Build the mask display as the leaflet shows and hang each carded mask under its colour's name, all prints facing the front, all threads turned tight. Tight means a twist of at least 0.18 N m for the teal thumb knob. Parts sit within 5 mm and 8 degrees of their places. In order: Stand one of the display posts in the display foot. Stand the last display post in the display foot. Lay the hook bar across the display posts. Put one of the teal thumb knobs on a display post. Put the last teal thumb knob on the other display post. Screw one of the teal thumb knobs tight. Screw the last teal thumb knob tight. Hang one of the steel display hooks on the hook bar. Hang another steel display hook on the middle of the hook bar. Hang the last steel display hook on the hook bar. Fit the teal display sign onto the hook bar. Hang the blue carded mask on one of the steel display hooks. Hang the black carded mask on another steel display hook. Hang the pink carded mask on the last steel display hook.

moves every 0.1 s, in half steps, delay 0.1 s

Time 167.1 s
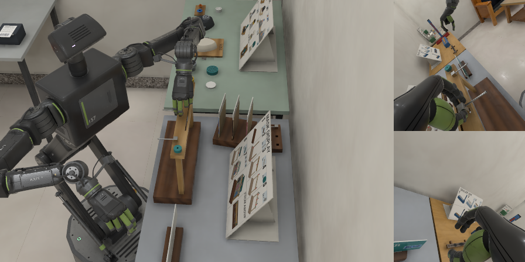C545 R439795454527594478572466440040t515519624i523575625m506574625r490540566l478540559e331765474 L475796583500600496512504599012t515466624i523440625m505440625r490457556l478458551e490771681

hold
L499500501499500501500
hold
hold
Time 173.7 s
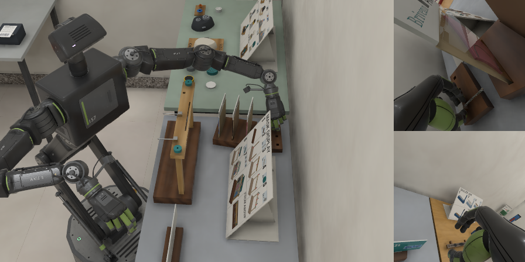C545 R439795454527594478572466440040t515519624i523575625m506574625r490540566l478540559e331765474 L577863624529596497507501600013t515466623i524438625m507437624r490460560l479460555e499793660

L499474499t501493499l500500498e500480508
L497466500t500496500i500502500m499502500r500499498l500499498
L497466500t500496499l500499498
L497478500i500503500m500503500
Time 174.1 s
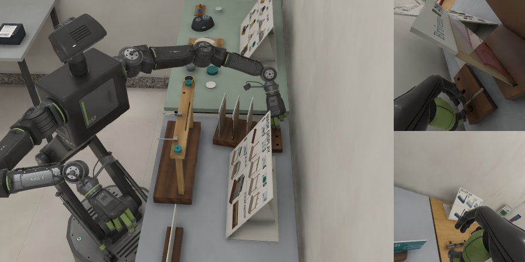C545 R439795454527594478572466440040t515519624i523575625m506574625r490540566l478540559e331765474 L577856623529596497507501600013t515466624i523438625m506438625r490459558l479459552e498789663

Lt500495498i500504499m500504499r499499499l500499499
hold
hold
R499506483499494499500 L496476496500502500500
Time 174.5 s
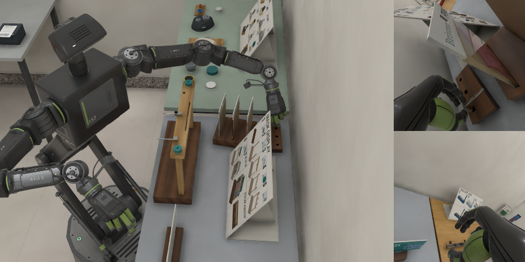C545 R439795454526594478572466440040t515519624i523575625m506574625r490540566l478540559e331765474 L577856623529596497507501600013t515466623i524439625m506438625r490458557l478458551e498789663

R503518465497486497500 L491452489
R501532443497476497500 L487426482500502500500
R499540431499470499500 L484410477500504500500
R496542428500468500500 L482404475499504501500
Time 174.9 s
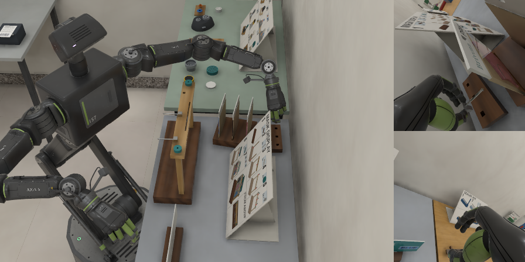C545 R440802441531593482582464456040t515519624i523575625m506574625r490540566l478540559e330768474 L575840619529596497510500600013t515466623i524439625m506438625r490458557l478458551e497783668

R492538432501468499500 L481406474499504501500
R491532445501474499500 L476406470500506500500e495466514
R490526458501480501500 L472402466500506500500e495468512
R493516475501486501500 L465402462499506501500e495472506
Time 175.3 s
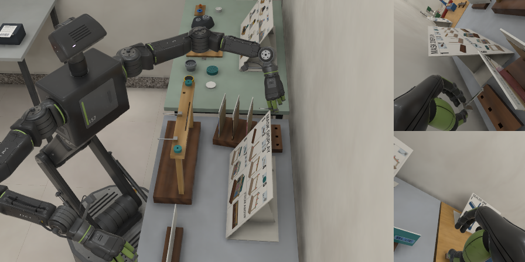C545 R439809431533594489589465469040t515519624i523575625m506574625r490540566l478540559e332771473 L570822613529596496513500599013t515466623i524439625m506438625r490458557l478458551e496776672

R495506490 L457408458499506501500e495474506
L450416451500506500500
L441426446500508500500
L433442437499510501500
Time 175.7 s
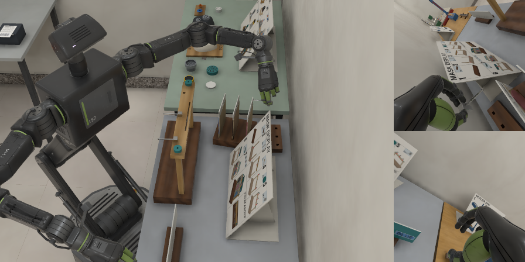C545 R439809430533594490589465472040t515519624i523575625m506574625r490540566l478540559e333771473 L560803603529596495518500598013t515466623i524439625m506438625r490458557l478458551e495771673

L425462434499510501500
L419484428499510501500
L419502428499510501500t500493499r500499499
L422512434499510501500
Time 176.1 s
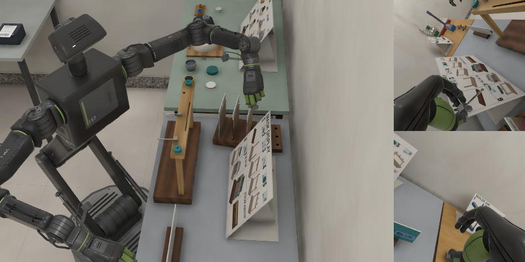C545 R439810429533594490589465472040t515519624i523575625m506574625r490540566l478540559e333771473 L541800586528596492526500596012t515466624i524439625m506438625r490458556l478458551e495770673

L424516438497510500500e504498493
L436516452497508500500e504496493
L452510469499506501500t500493498
L473506485
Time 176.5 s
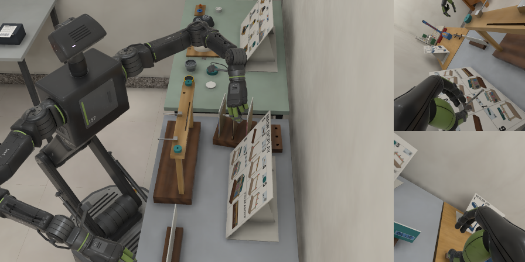C545 R439810429533594490589465472040t515519624i523575625m506574625r490540566l478540559e333771473 L528803577527596490531501595012t515466624i524439625m506438625r490458556l478458551e495770672

hold
L497498500
hold
Li499502500
B496502505
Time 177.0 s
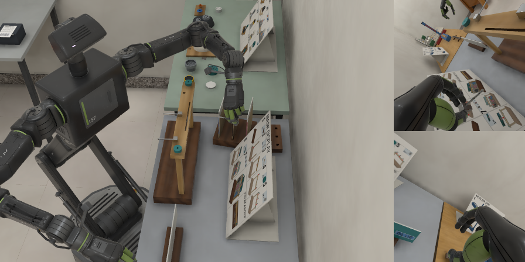C545 R439810429533594490589465472040t515519624i523575625m506574625r490540566l478540559e333771473 L528803577527596490531501595012t515466624i524439625m506438625r490458556l478458551e495770671

B489508518
B479514534
B470520548
B463524559
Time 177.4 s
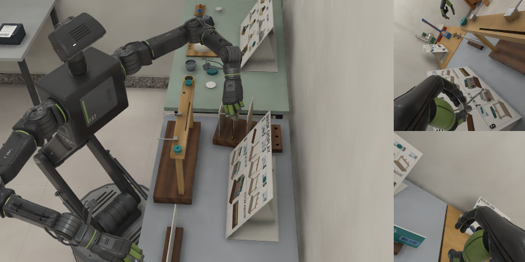C545 R451810444534594494592465480040t515519624i523575625m506574625r490540566l478540559e341771478 L526804599527596493523501597012t515466624i523438626m506438625r490458556l478458551e485770691

B459527566
B456528569
B457527568
B461525563
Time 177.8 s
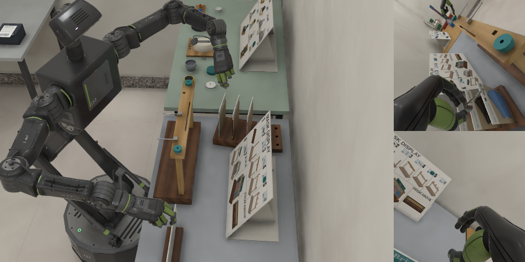C545 R471809478535594499594465497040t515519624i523575625m506574625r490540566l478540559e359771493 L517803644528596497505502600012t515466624i523438626m506438625r490458556l478458551e457770731

B467521554
B474517541
B484511527
B494505511
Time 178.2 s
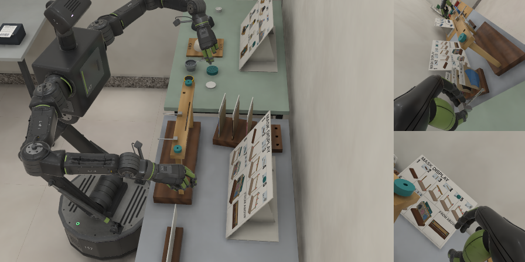C545 R483809509535594504593465511040t515519624i523575625m506574625r490540566l478540559e369771504 L502803680529596501489502599012t515466624i523438626m506438625r490458556l478458551e435770752

hold
hold
hold
hold
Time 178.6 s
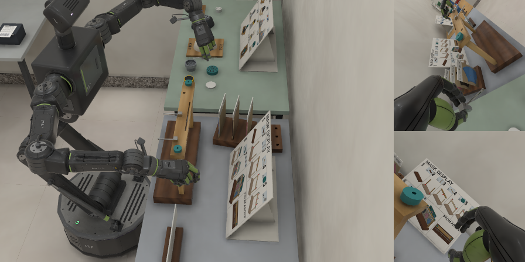C545 R484810508534594505593465511040t515519624i523575625m506574625r490540566l478540559e369771504 L503804679528596502489501599012t515466624i523438626m506438625r490458556l478458551e434770752

hold
hold
hold
hold
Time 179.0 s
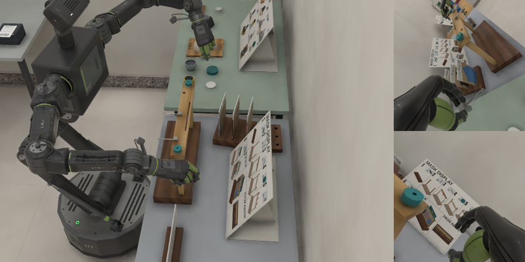C545 R483809509535594505593465512040t515519624i523575625m506574625r490540566l478540559e369771504 L503803680529596502489501599012t515466624i523438626m506438625r490458556l478458551e434770753

hold
L491492486500502500500
L485484469
L480474448500504500500
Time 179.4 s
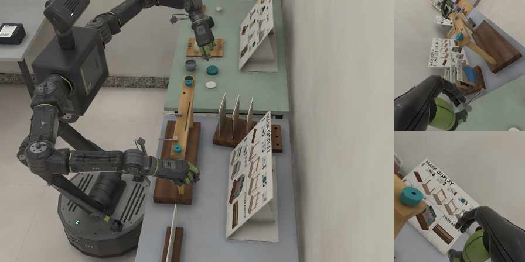C545 R484810509535594505593465512040t515519624i523575625m506574625r490540566l478540559e369771504 L502803678528596502490501599012t515466624i523438626m506438625r490458556l478458551e435770752

L473466432500506500500
L469462422500508500500
L467462418497510500500
L467458415497510500500e537474460
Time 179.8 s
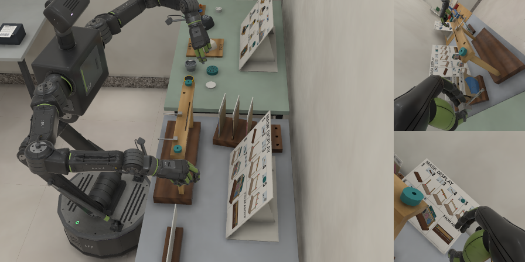C545 R484810509535594505593465512040t515519624i523575625m506574625r490540566l478540559e369771504 L496796663528596500494501600012t515466624i523438626m506438625r490458556l478458551e442767745

L464460415499508501500e536466455
L464462415499508501500e536470452
L466466414497508500500e538472445
L467470412499510499500e536472441
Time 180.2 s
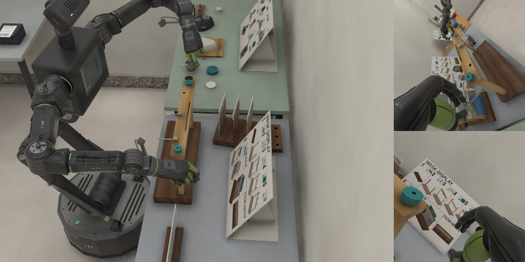C545 R484810509535594505593465512040t515519624i523575625m506574625r490540566l478540559e369771504 L489788644528596498501502600012t515466624i523438626m506438625r490458556l478458551e450760735

L466478414500510500500e534474436
L466490414499508501500e532478437
L467502418497508500500
L472518436497508500500
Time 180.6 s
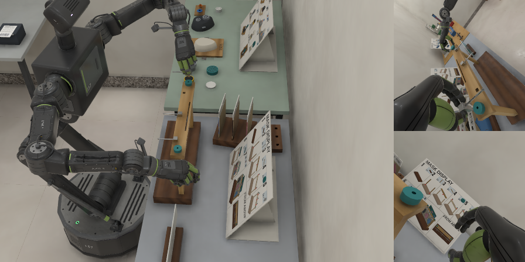C545 R484810509535594505593465511040t515519624i523575625m506574625r490540566l478540559e369771504 L481785625527596496508502600012t515466624i523438626m506438625r490458556l478458551e457755721

L479530458
L489536482
L496532496500502500500
L497518503
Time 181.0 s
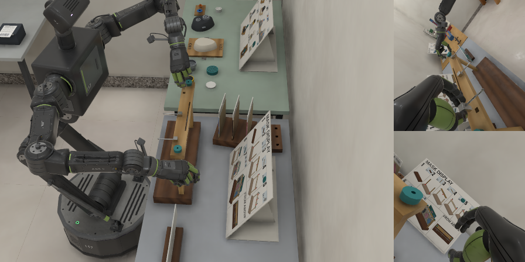C545 R484810509535594505593465512040t515519624i523575625m506574625r490540566l478540559e369771504 L478793616526596494511503599012t515466624i523438626m506438625r490458556l478458551e459757717

L499506504
hold
hold
hold
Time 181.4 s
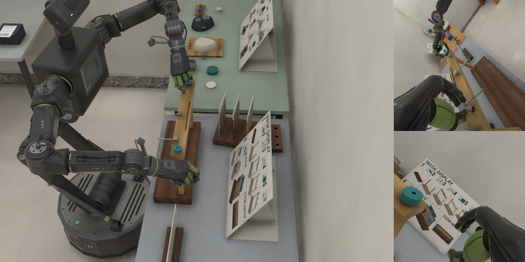C545 R484810509535594505593465511040t515519624i523575625m506574625r490540566l478540559e369771504 L478793616526596494511503599012t515466624i523438626m506438625r490458556l478458551e459758717

hold
L499496504
hold
L499498504
L499498504
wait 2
L497502503
L497508503497498500500
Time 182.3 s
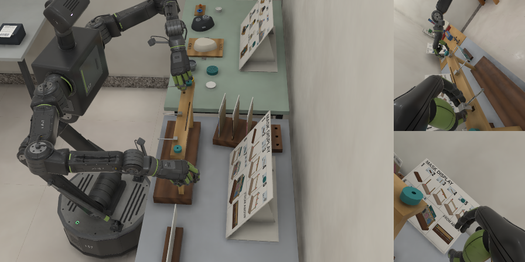C545 R484810509535594505593465512040t515519624i523575625m506574625r490540566l478540559e369771504 L478794617526596494511503599012t515466624i523438626m506438625r490458556l478458551e459758718

L497512503
L499512501500500500500
L500508503
hold
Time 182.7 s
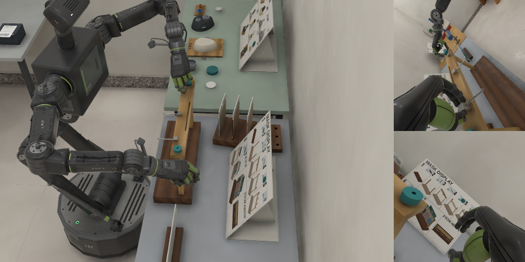C545 R484810509535594505593465512040t515519624i523575625m506574625r490540566l478540559e369771504 L478796617526596494511504599012t515466624i523438626m506438625r490458556l478458551e459760718

hold
hold
L497510503
L499520501t499495498i500502499m500502499
L499516501t500498500i500501500m500501500
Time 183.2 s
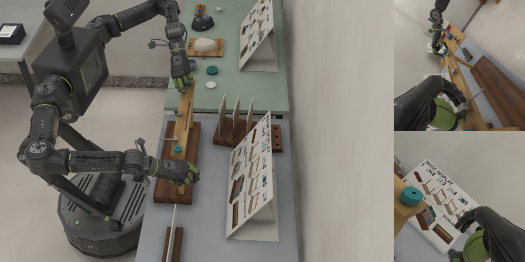C545 R483810509535594505593465512040t515519624i523575625m506574625r490540566l478540559e369771504 L478798617526596494511504599012t515466624i523438626m506438625r490458556l478458551e459761718

Lt500501500i500499500m500499500
Lt500503500i500496500m500497500
Lt500505500i500494500m500495500
Lt500508500i500493500m500494500r500500503l501502502
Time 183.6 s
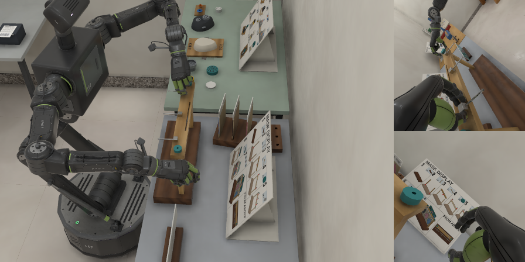C545 R483810509535594505593465512040t515519624i523575625m506574625r490540566l478540559e369771504 L478800617526596494511504599017t514468624i523436625m506436625r490458556l478458551e460761718

Lt501506500i500494500m500497500r500501504l500501503
Li501495500r500500505l501502506
Lr500500504l500501505
Lr500500503l500500502
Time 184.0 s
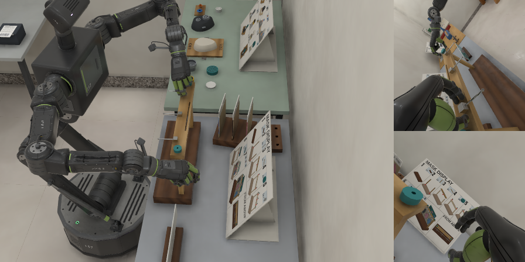C545 R484810509535594505593465512040t515519624i523575625m506574625r490540566l478540559e369771504 L478800617526596494511504599029t515475624i524430625m506432625r490458561l479460556e460761718

Lr500500502l500500502
Li500500501r500500502
Li500501500l501501502
R497498500t500506500i501494500m500494500 L499494504i500501500r500501501
R494508492499502501500t500503500i500498500m500499500 L499480504i500501500r500501501e497486500
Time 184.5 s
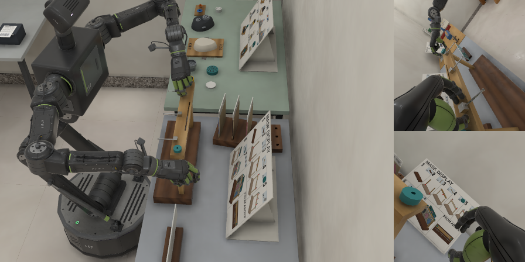C545 R483810509535594505593465512038t515520624i523573625m506573625r490540566l478540559e369771504 L478799617526596494511504599029t515475624i524430625m506432625r490458565l479461559e460761718

R488520481497506503500t501514498i500494499m500494499r500500498l501500499 L502462504i500502500
R480534465499510504500t500504500i500495500m500495500r501500500l501500500 L517454505492496500500r500501501
R474546451499512507500t500503500m500496500r500500501 L539454508485490502500
R472554442500512511500t500500501i500496501m500496501 L564470513477486504500
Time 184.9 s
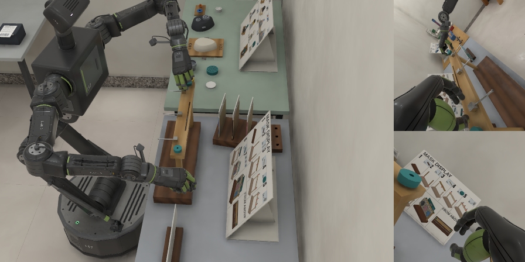C545 R480817501531595502595469506024t515528624i524567625m506567625r490540566l479539559e367773504 L482791617526596489507509599028t515475624i524432625m506432625r490460566l479461559e459759719

R474558437503512517500t500508498i499496499m500496499r500500499 L584488515473482505500
R475558433509512522500t502521494i499490497m500490496r500500497l500500498 L595504518472482512500e502536510
R475558433512510525500t500504499i500496499m500497499r500500499l500499500 L598512517474482517500
R473554435512510525500t499493502i501503501m500502501r500500501 L595518515480482519500
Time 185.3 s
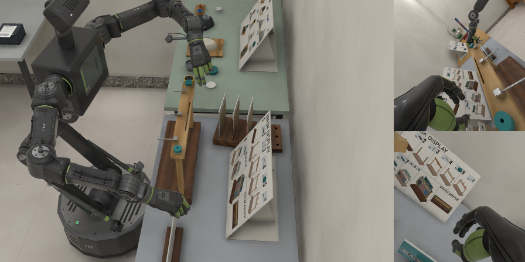C545 R474831486516598506599484496002t516542621i523559624m506559623r490540564l479539558e371776504 L502790619519594473492528596028t515475624i524432625m506432625r490460566l479461559e459766721

R472550442512508522500 L588520514485484522500
R477538457509506517500l500500501 L570516513489486517500
R485524472505504513500m500501501 L544510511492490512500
R490510488502502507500 L520502508
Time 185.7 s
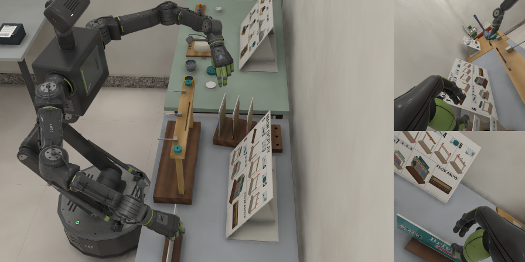C545 R469840476503599513600498491019t515530624i524564625m506564625r490540566l478539560e378780506 L517794620509594467479535591028t515475624i524432625m506432625r490460566l479461559e462772716

L506500505499498501500
hold
hold
R499496501
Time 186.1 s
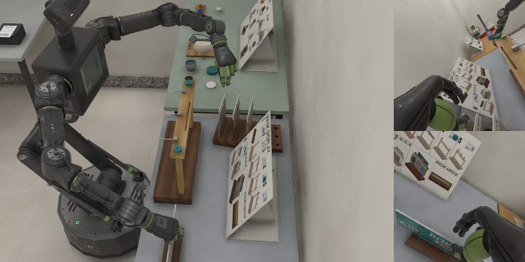C545 R468841475503599514600499490019t515530624i524564625m506564625r490540566l478539560e379780506 L518794621508594466478535591028t515475624i524432625m506432625r490460566l479461559e462773715

hold
hold
R500494503
hold
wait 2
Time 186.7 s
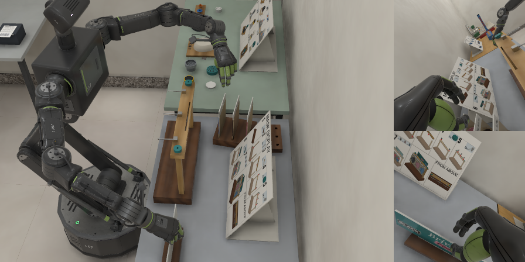C545 R468841475503599514600499490019t515530624i524564625m506564625r490540566l478539560e379780506 L518794620508594466478535591028t515475624i524432625m506432625r490460566l479461559e462773715

R499510501
R499522501e513506504 L497498503
R499528501
R499528501
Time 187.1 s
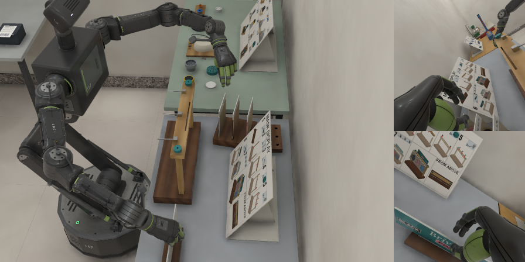C545 R469845475503599514600499491019t515530624i524564625m506564625r490540566l478539560e380781507 L518794620508594466478535591028t515475624i524432625m506432625r490460566l479461559e462773715

R497528503
R497524503500500500500t500503500i500496500m500497500
R497514503t501504499i499498499m500498499
Rt500503500i500497500m500497500
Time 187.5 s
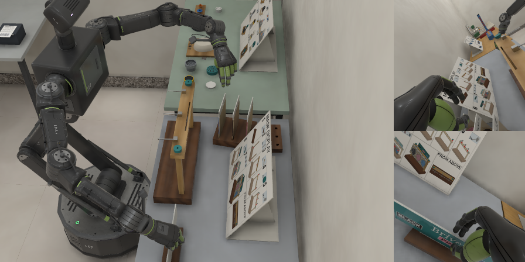C545 R468851475502599514600499491014t515533624i523562625m506562625r490540566l478539560e381784507 L518795620508594466478535591028t515475624i524432625m506432625r490460566l479461559e462773715

Rt501504499i500498500m500498499l501500499
Rt500502501i500497501m500496501l501500500
Rt500502500i500496500m500495500
Rt500502501i500495500
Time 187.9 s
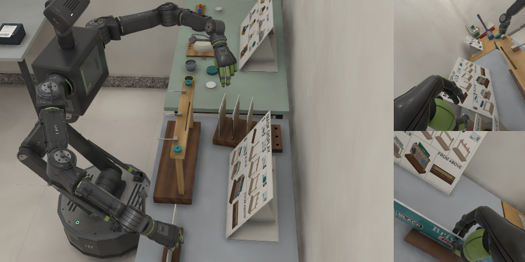C545 R468851475502599514600499491009t515535624i524559626m506558626r490540566l479539559e381784507 L518794621508594466478535591028t515475624i524432625m506432625r490460566l479461559e462773715

Rt500504500i500494500m500494500
Ri500495500m500495500
Rt500505500i500495500m500495500
R499498504t500504499i499498499m500499499
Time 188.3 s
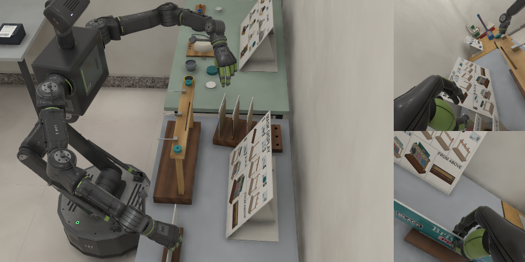C545 R468851475502599514600499490001t515537625i524553626m506553626r490540566l479539560e381784507 L518794621508594466478535591028t515475624i524432625m506432625r490460566l479461559e462773715

Rt501509497i499496498m500497498r500500498l500501498
Rt501515494i498494497m499494496r500500497l500500497
hold
R499494501t501514495i498492497m499492496r500500497l501500497
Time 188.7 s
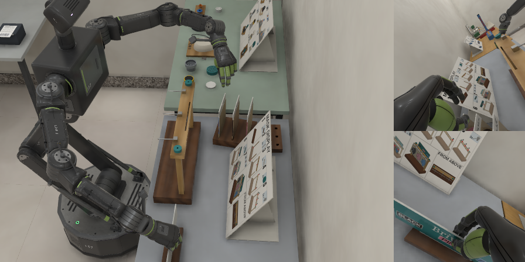C545 R468851475502599514600499490000t515539624i523553625m506553625r490540563l479539557e381784507 L518795621508594466478535591028t515475624i524432625m506432625r490460566l479461559e462773715

R499482501r500500497
R499468501l501501498
R497462503r500500497l500500498
R499462504
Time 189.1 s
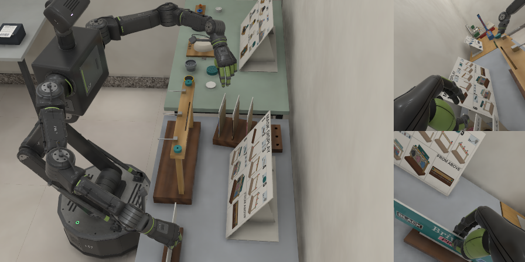C545 R468845475502599514600499491000t515539624i523553625m506553625r490540559l479540554e380782507 L518794620508594466478535591028t515475624i524432625m506432625r490460566l479461559e462773715

R497476503m500493497r500501497l500500498
hold
R499496501
R500496503r499501499l500501499
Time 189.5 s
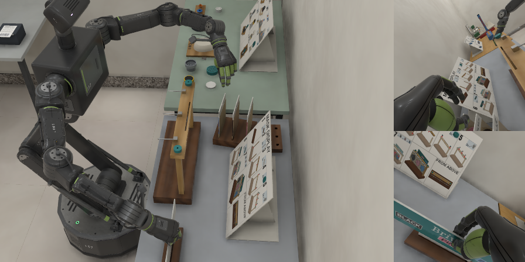C545 R468843475502599514600499490000t515539624i523553625m507553625r490541557l479540552e380781507 L518794621508594466478535591028t515475624i524432625m506432625r490460566l479461559e462773715

hold
hold
Rr500501499l500501499
R497496506
hold
